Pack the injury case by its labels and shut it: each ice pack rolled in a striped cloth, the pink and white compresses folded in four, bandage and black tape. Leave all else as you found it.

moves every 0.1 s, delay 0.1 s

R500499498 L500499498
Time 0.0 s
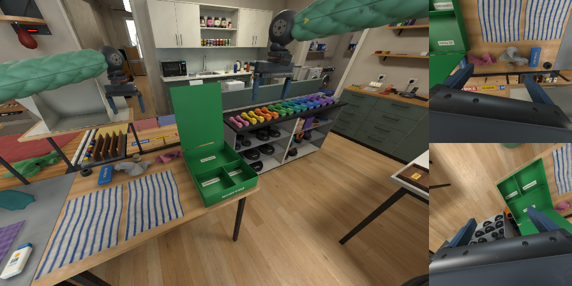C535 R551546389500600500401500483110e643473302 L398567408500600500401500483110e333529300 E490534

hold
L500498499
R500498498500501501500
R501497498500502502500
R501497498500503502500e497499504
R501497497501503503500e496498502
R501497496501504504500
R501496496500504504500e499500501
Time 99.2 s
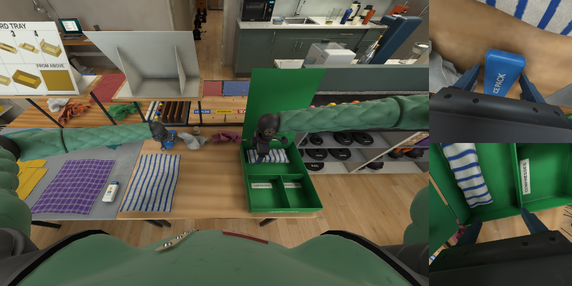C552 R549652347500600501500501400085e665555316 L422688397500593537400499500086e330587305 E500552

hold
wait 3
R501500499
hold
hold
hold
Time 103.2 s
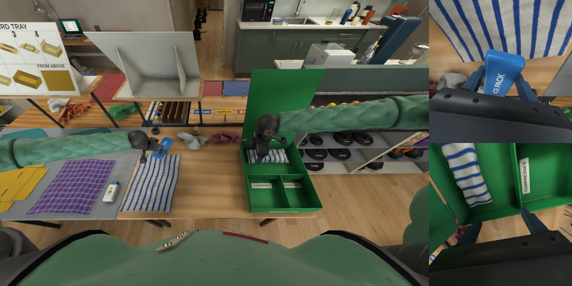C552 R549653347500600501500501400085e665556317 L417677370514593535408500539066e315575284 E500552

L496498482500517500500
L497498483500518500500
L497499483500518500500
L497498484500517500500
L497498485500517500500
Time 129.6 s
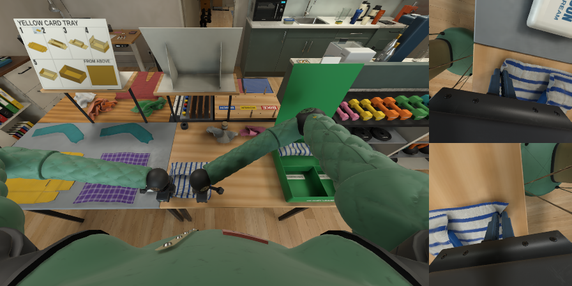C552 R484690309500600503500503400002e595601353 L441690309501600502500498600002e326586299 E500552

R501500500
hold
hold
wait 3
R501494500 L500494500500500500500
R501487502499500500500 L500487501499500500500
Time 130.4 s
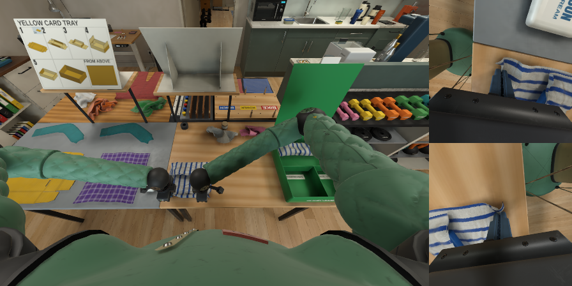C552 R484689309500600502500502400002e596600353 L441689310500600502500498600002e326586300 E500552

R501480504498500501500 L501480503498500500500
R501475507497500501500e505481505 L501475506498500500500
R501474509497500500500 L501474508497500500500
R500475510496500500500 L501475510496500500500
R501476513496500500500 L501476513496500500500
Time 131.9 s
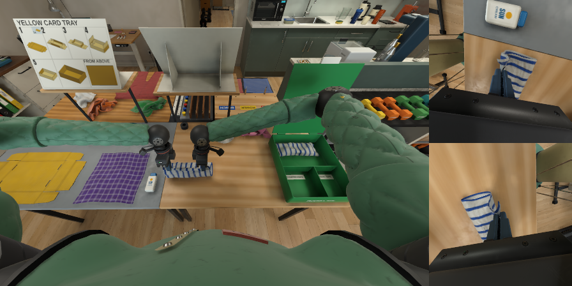C552 R484664335500598480500480402002e605580356 L441664335501598480500520598002e327569308 E500552

R501500524495500500500 L502499525494500500500e513498518
R502503524495500500500 L502502525495500501500
R502506524495500500500 L501506524496500501500
R501509523495500500500 L501509522495500500500
R500511521495500501500 L501510521495500500500
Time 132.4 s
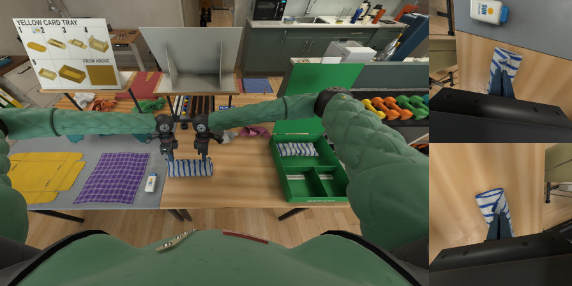C552 R484666349500595469500469405002e605581355 L441666349500595469500531595002e334570316 E500552

R500513520495500501500e492510500 L501513520495500500500
R501515518495500500500e490510501 L501516518494500500500
R501517517494500500500e487513501 L501518516494500500500
R501519515494500500500 L500518515494500500500
R501520514494500500500 L501519514494500500500
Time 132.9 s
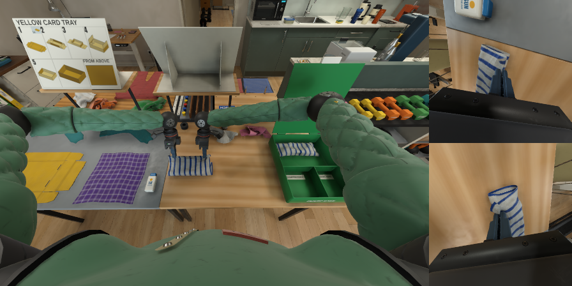C553 R484674358500591460500460409002e603585355 L441674358501591460500540592002e339573321 E500552

R501520510493500500500 L501520511494500501500
R501520506494500500500 L501520505494500501500e519515514
R501518501496500500500 L501518501495500500500e515511511
R501514496 L501513497
R501508494 L501508494
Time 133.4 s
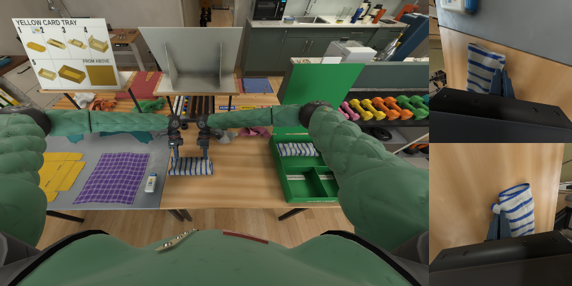C553 R484686361500587450500450413002e598594353 L441686362500587450500550587002e347580327 E500552

hold
R501500497 L500500497
R501499499
hold
hold
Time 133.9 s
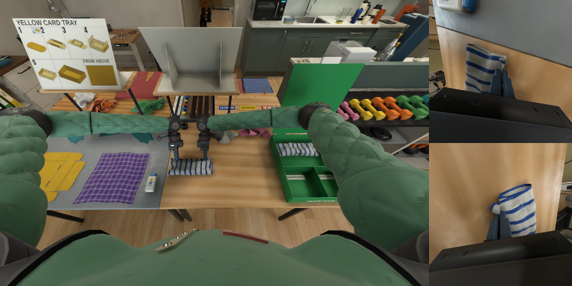C553 R484687361500587451500451413002e598595354 L441687361500587450500550587002e347581327 E500552

R501496500499500500524 L501495500500500500524
R501493501 L501493501
L501494500
R501497499 L501497499
hold
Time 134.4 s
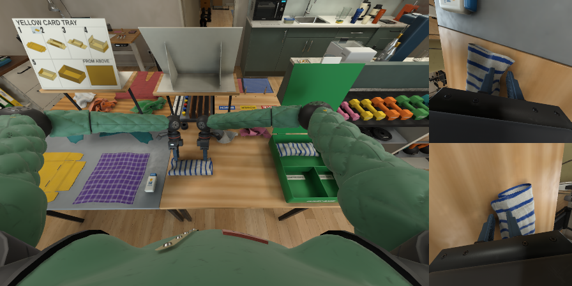C553 R484685361500586450500450414026e598594354 L441685361501587450500550587026e346580326 E500552

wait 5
R501498498
hold
hold
hold
R501491503504500500540 L500492502503500500500
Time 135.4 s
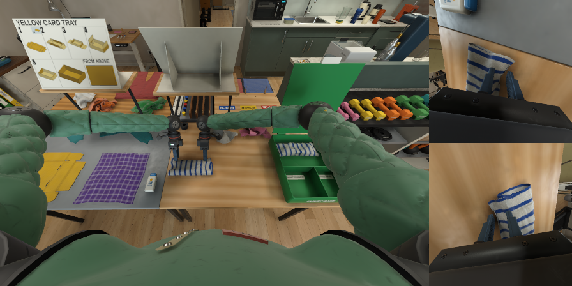C553 R484685361500586450500450414026e598594354 L441685361501587450500550587026e346580327 E500552

R501484506507500500540 L498484505507500500500
R500478506511500500540e503481505 L495477506511499501500
R499477503514500500540e503479506 L493474506513498501500
R493479497515500500540e499481506 L488473506514496501500
R486485490513500500525e492488506 L483477504514494502500
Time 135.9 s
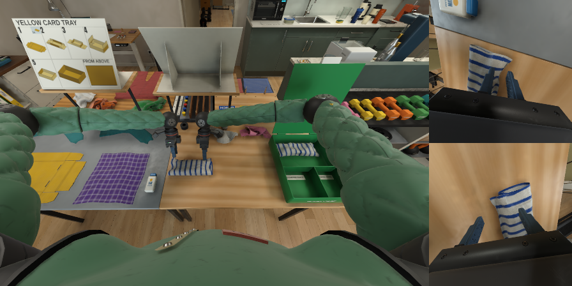C553 R484678364500593463500463407085e600586355 L439677364500593463499537593026e341574322 E500552

R480488486513500500500e485491507 L480479505514493502500
R477493482513500500500e479494508 L480482504513492502500
R475497480513500500500 L482482503513491502500
R475501480511500500500 L485484501511492501500
R477506481509500500500 L489487499509493501500
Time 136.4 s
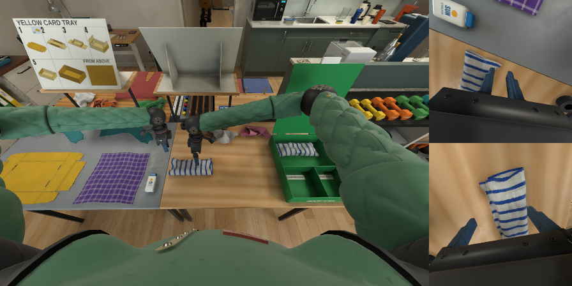C552 R474673357500599487500487401110e594580359 L429667367500599487485513598026e329567311 E500552

R481507484508500501500 L493490498507494501500
R486506488506500501500 L496493499506495501500
R491505491503500500500 L498495499504497500500
L499497499502498500500
R499500498501500500500
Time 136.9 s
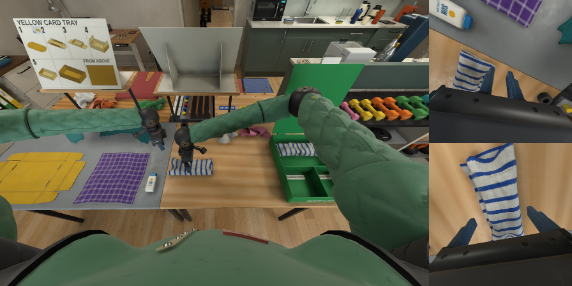C552 R464677350500600499500499400110e584583361 L425663367500600500475500597026e325565304 E500552

hold
hold
R501503499
R501508498
R501513498 L501498499
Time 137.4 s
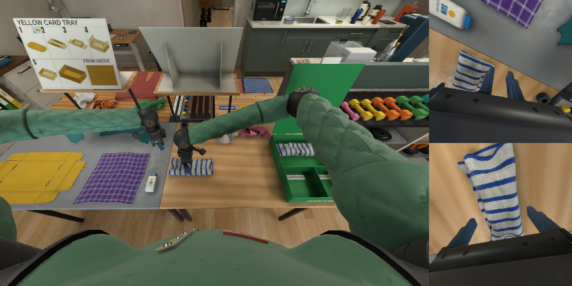C552 R464678349500600500500500400110e583584361 L425663367500600500474500597026e324565303 E500552

R501516498
R501516498
R501513499e494507499
R501510499
R501507499
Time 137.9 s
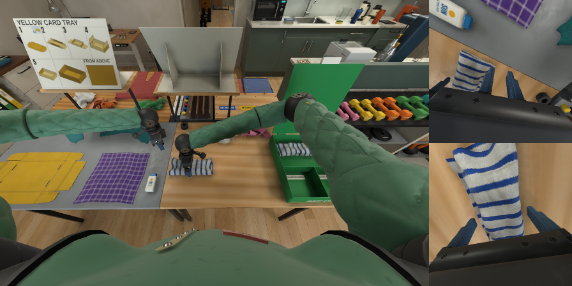C552 R464686349500600500500500400110e582589360 L425663367500600500474500597026e324565303 E500552

hold
hold
hold
R501499496500500500470
R501499494
